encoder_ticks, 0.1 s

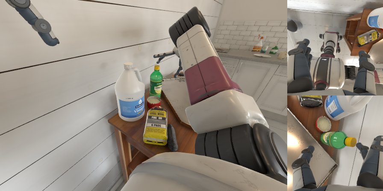R joints 136 39 -75 51 -111 105 76, 433 -690 226, 41 44 -80, 79 26 56, 116, tips 0 -68 145, 23 100 131, 0 66 147, -23 103 129. L joints 159 -2 72 66 -26 -102 154, 384 -68 444, 0 0 -100, 0 -100 0, 126, tips 0 76 145, 23 -74 147, 0 -74 147, -23 -74 147. Torso joints 201. Camera 133 -71 464, 52 -66 -54, -79 -61 0
3592,2493,1194,2629,791,3240,2915,116,0,-68,145,23,100,131,0,66,147,-23,103,129,3857,2028,2870,2798,1756,886,3805,126,0,76,145,23,-74,147,0,-74,147,-23,-74,147,201

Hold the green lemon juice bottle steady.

3641,2551,1251,2664,787,3228,3036,116,0,-68,145,23,104,128,0,66,147,-23,103,129,3857,2027,2870,2798,1755,885,3805,126,0,76,145,23,-74,147,0,-74,147,-23,-74,147,201
